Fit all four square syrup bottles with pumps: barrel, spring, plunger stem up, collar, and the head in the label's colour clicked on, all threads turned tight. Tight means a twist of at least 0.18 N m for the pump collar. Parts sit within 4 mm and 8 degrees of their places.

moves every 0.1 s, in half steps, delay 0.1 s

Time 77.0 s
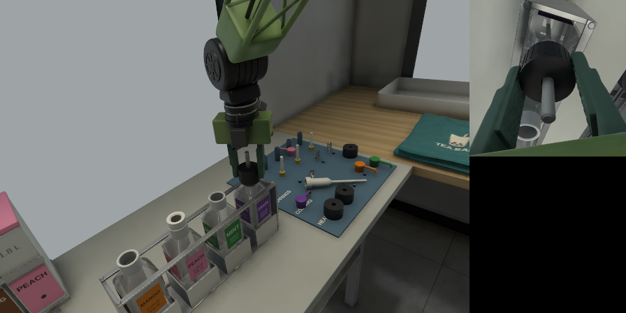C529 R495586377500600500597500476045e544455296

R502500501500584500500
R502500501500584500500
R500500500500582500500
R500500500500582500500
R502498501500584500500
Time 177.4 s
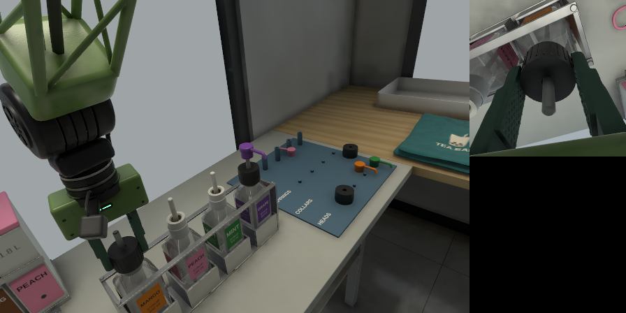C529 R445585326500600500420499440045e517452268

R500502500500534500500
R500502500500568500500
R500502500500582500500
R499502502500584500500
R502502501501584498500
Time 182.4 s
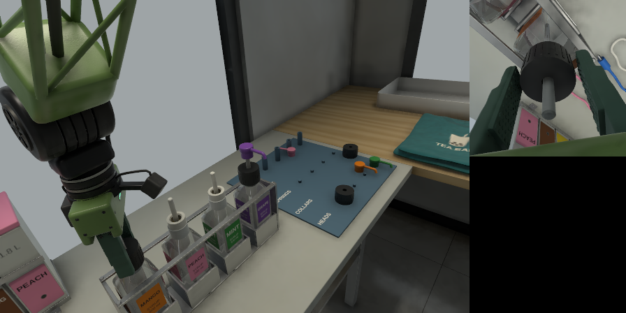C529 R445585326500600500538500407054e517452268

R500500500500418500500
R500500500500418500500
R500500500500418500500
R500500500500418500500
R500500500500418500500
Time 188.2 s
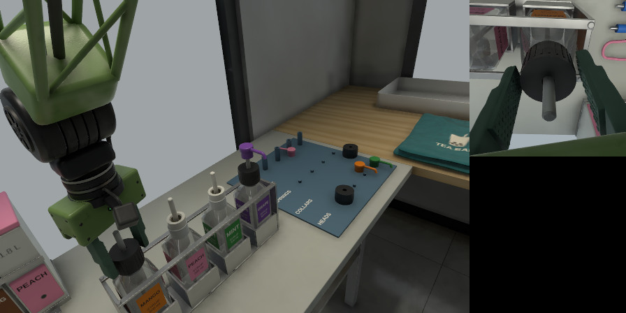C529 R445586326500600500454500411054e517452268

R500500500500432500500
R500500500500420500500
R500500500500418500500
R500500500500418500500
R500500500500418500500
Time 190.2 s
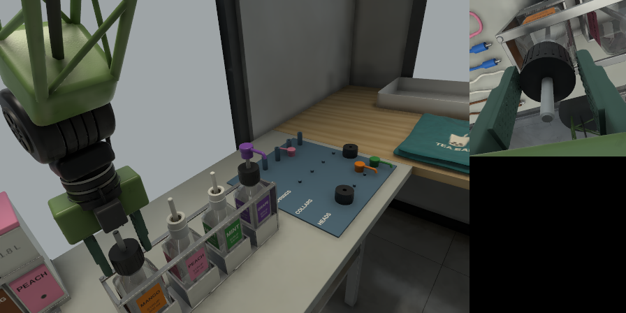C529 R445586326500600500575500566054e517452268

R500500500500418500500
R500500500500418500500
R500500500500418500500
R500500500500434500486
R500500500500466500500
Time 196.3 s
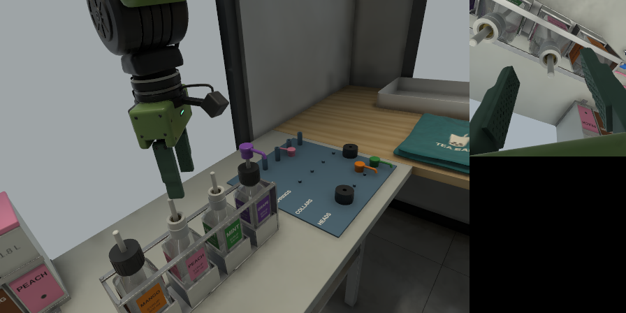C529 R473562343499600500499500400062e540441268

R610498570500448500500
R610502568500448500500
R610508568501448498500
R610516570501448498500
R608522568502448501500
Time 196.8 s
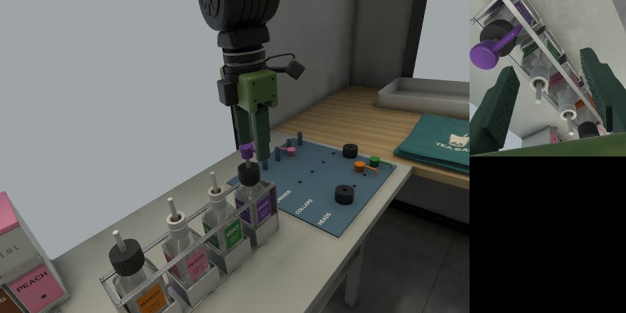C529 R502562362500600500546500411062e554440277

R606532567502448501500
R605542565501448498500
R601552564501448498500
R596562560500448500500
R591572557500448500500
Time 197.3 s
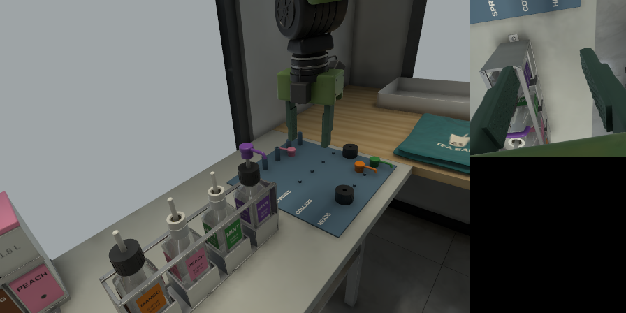C529 R530571380500600500582500442062e566444290

R583586553502448499500
R573594546502448499500
R560600538501450498500
R548600531500454500500
R532582519502464501500
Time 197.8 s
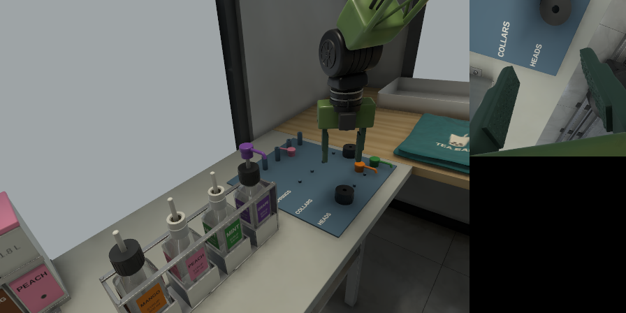C529 R551594393500600499599500486062e573455308

R520558511502476501500
R507530504501488498500
hold
hold
hold
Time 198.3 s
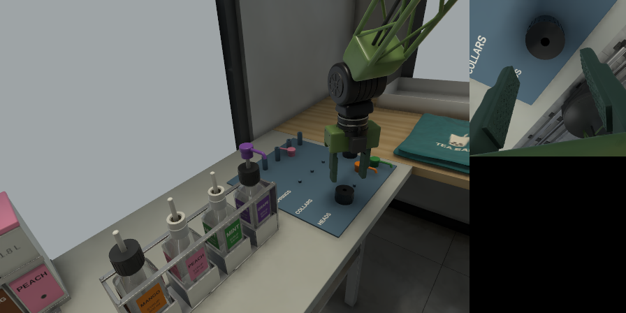C529 R556608396500600500600500506062e574462316

R499524510500492500500
R500548516499486502500
R498562514499486502500
R500558506502488501500
R499550502
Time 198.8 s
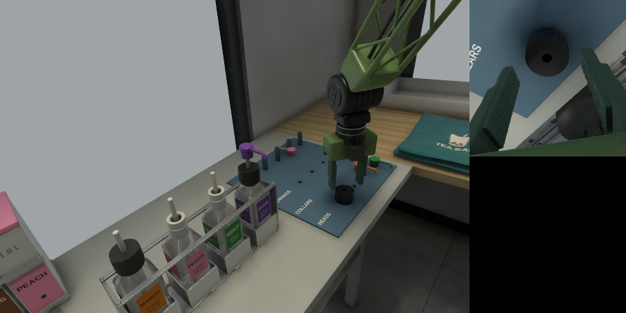C529 R556616398499600499599501513062e573467322

R500544500
R500522500
hold
R500500500
R500500500500500500478
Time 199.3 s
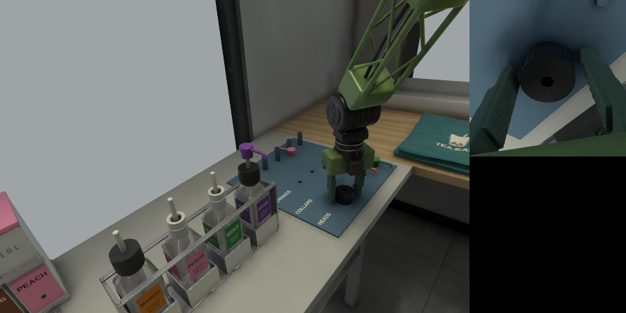C529 R556624399500600500599500516062e572472326

hold
hold
hold
hold
hold
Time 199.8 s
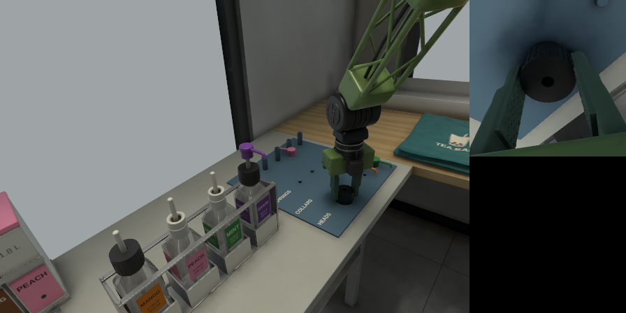C529 R556624399500600500599500516045e572472326

R500500500500500500492
hold
hold
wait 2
R500474500500496500500
R497444497500488500500
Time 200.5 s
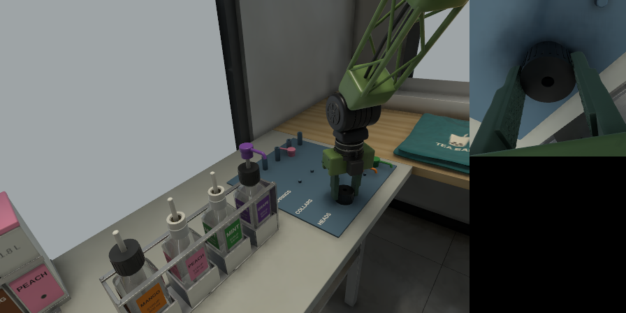C529 R556624399500600500599500516045e572472326

R487420493500464500500
R477416486498440499500
R466414479498428499500
R457414474500424500500
R451418473500424500500
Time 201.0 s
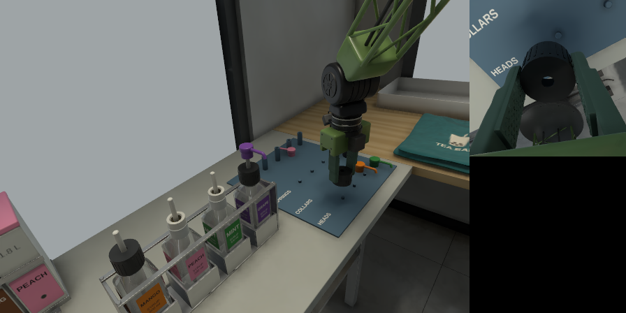C529 R552605396500600500585500553045e572461315

R448422470500424500500
R444424469500424500500
R443426466500424500500
R439430465500424500500
R437434463498424499500
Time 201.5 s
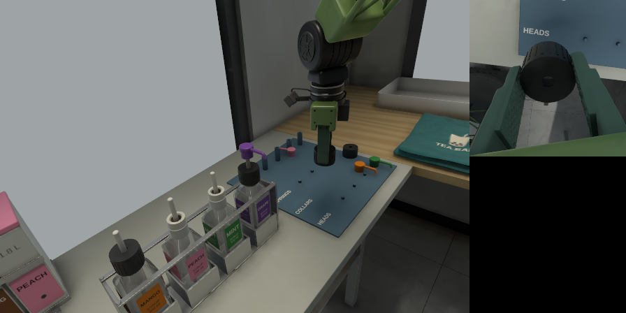C529 R539586389500600500537500593045e567451300

R435436462498424499500
R433438462500424500500
R432442459499424502500
R431446457499424502500
R426452458500424500500
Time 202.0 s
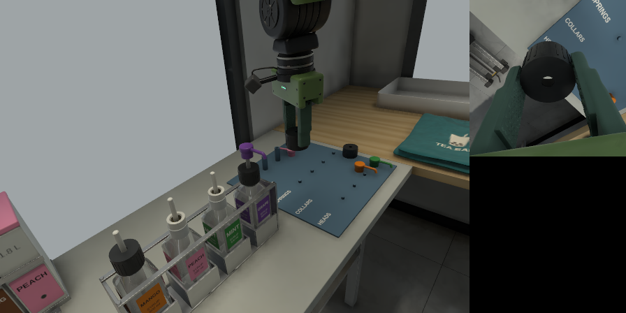C529 R520567377500600500461500592045e561443287

R423456455500424500500
R421462455498424499500
R420470452498424499500
R418480452500424500500
R416490451499426502500
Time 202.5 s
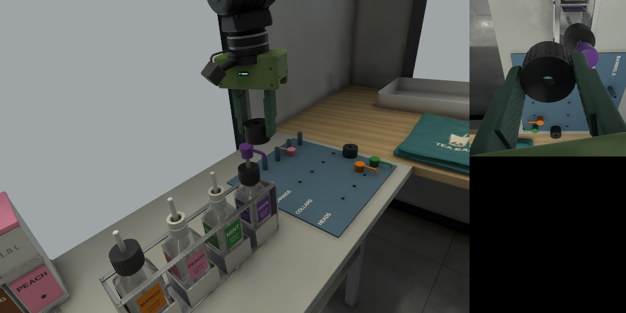C529 R500556365501600500410501545045e553440277

R416504451499426502500
R417518453500424500500
R424532457500426500500
R433540462498434499500
R452538471498448501500
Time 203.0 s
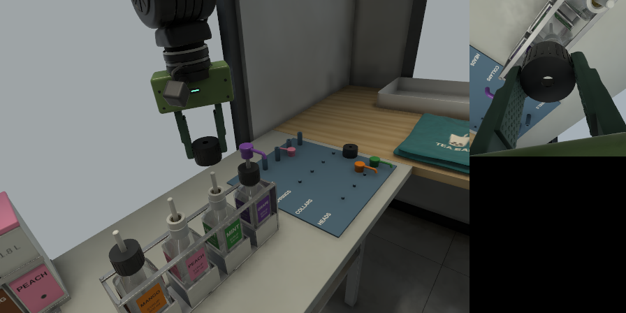C529 R478558352501600500403501477045e542442272

R468528481499464502500
R486514492499482502500
R495508497500494500500
hold
hold
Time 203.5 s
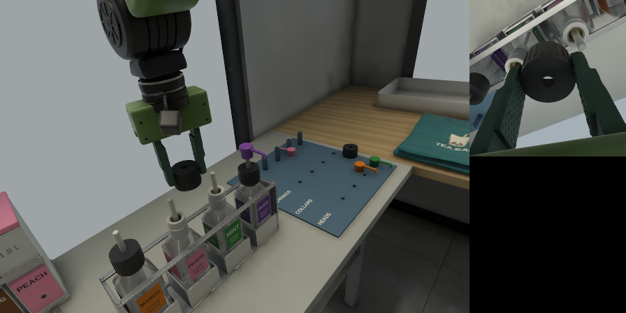C529 R470565348501600500413501450045e537444272

R476502488
R455504474
R455518474
R475534485
R489546495
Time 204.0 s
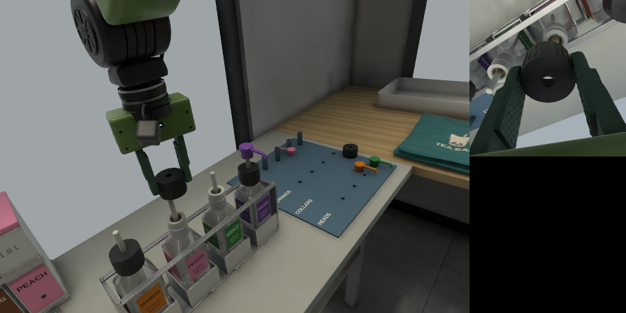C529 R464565344501600500413501450045e532445271

R496550499
R500552500
R500550500
R500546500
R500542500
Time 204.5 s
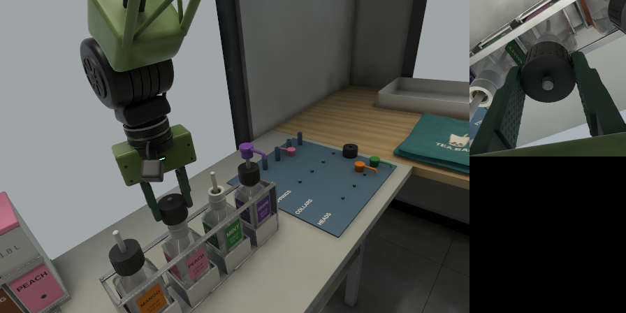C529 R462579343501600500413501450045e528450275

R499526502
hold
R502504501500500500500
hold
R502504501500506500500
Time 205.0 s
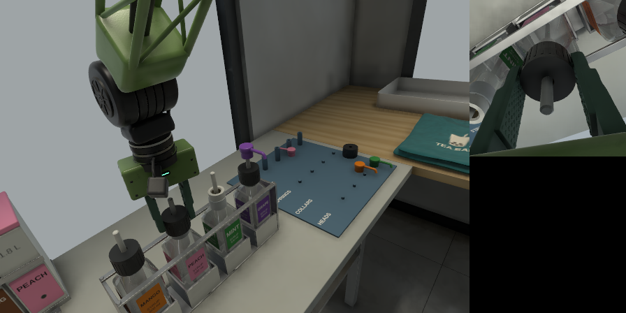C529 R462585343501600500413500450045e526451277

R500504500500534500500
R500504500500566500500
R502504501500582500500
R502504501500586500500
R502504501500586500500
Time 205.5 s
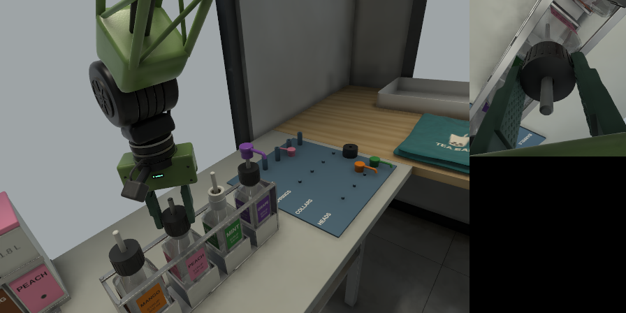C529 R462585343500600499400500495045e526451277

R502504501500586500500
R502504501500586500500
R502504501500586500500
R502504501500586500500
R502504501500586500500
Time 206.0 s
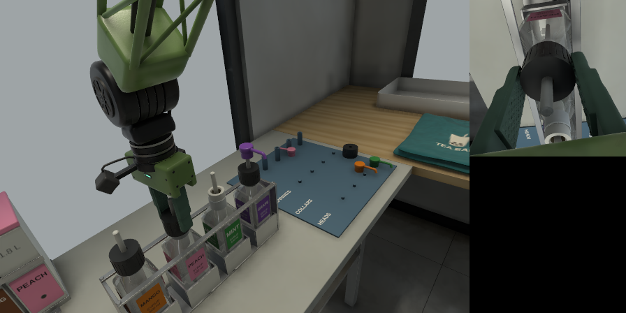C529 R462585343500600499426500567045e526451277

R502504501500586500500
R502504501500586500500
R502504501500584500500
R502504501500584500500
R502504501500582500500
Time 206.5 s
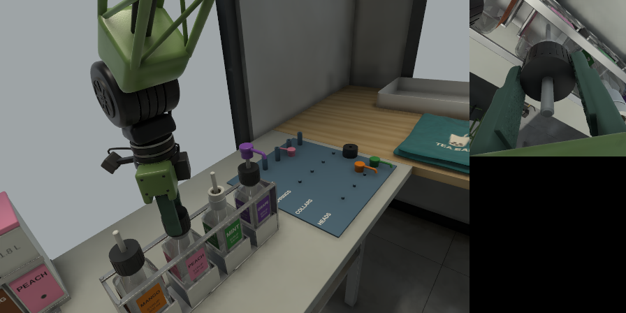C529 R462585343499600500494500600045e526451277

R502504501500582500500
R502502501500582500500
R502502501500584500500
R502502501500584500500
R502502501500582500500
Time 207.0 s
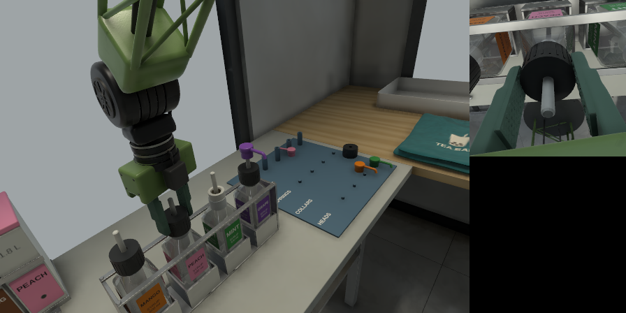C529 R462585343499600500558500582045e526451277

R502502501500582500500
R502502501500582500500
R502502501500582500500
R502502501500582500500
R502502501500584500500
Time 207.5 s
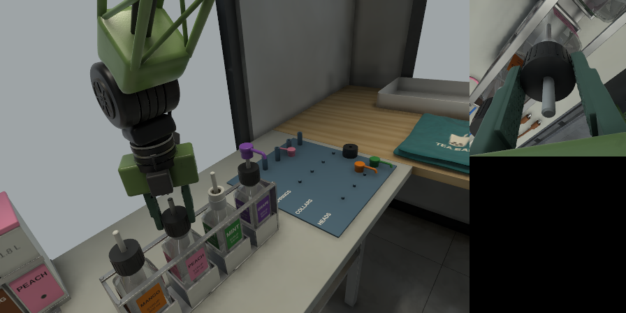C529 R462585343499600501599500513045e526451277

R502502501500584500500
R502502501500582500500
R502502501500582500500
R502502501500582500500
R502502501500582500500
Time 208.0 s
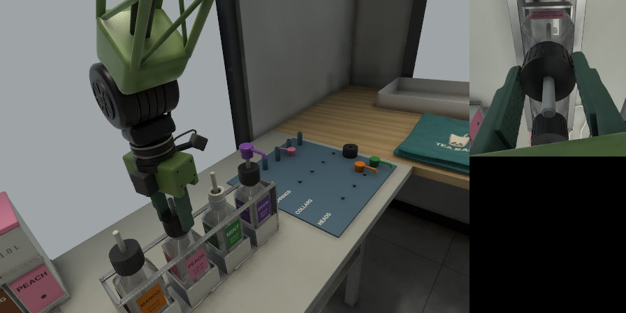C529 R462585343500600501581500442045e526451277

R502502501500584500500
R502502501500584500500
R502502501500582500500
R502502501500582500500
R502502501500586500500
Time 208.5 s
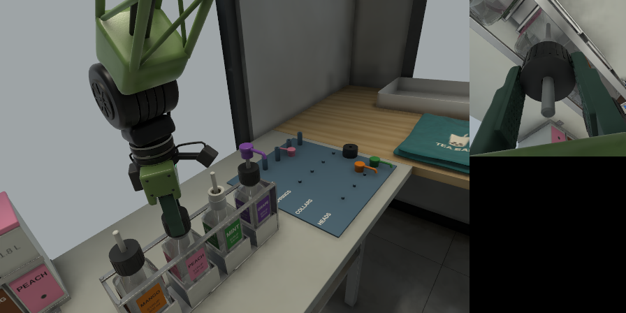C529 R462585343500600501520500402045e526451277

R502502501500586500500
R502502501500586500500
R502502501500582500510
R502502501500554500509
R500502500500522500500
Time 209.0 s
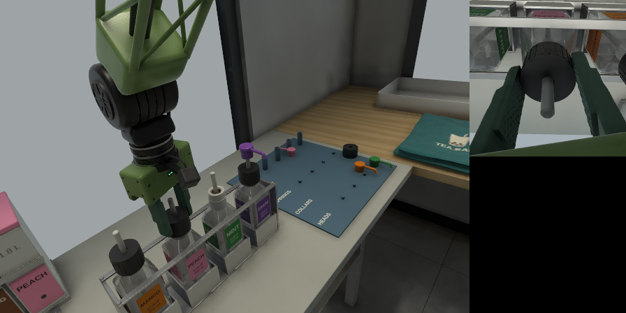C529 R462585343501600500448500415050e526452277

hold
R500498500500496500500
R499498502500470500500
R500500500500438500500
R500500500500422500500
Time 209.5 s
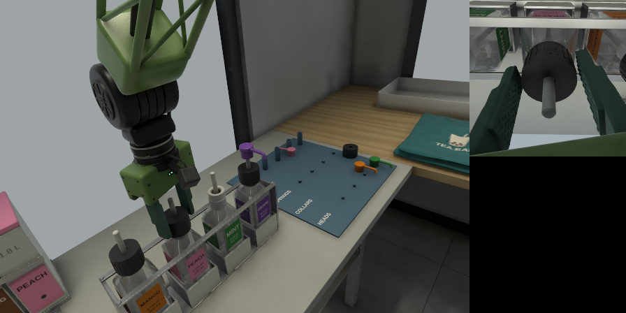C529 R462585343501600500457500410054e526452277

R500500500500418500500
R500500500500418500500
R500500500500418500500
R500500500500418500500
R500500500500418500500
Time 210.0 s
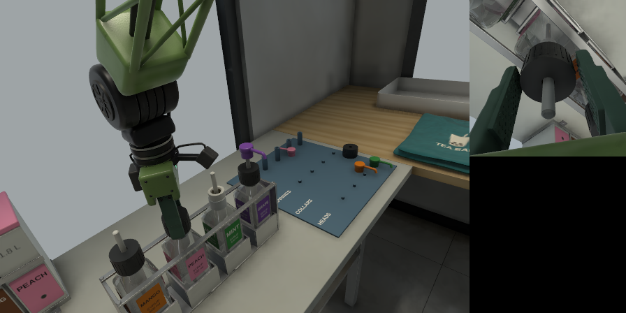C529 R462585343501600501531500405054e526452277

R500500500500418500500
R500500500500418500500
R500500500500418500500
R500500500500418500500
R500500500500418500500
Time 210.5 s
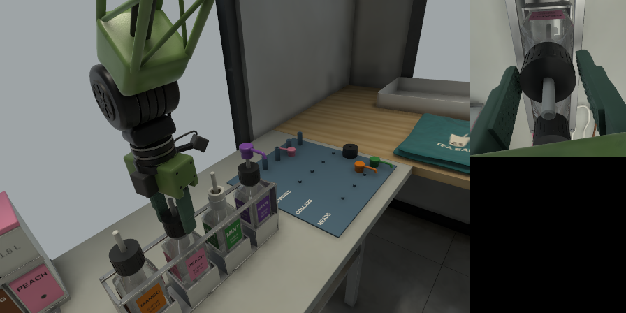C529 R462585343500600501588500453054e526451277

R500500500500418500500
R500500500500418500500
R500500500500420500500
R500502500500420500500
R500500500500418500500
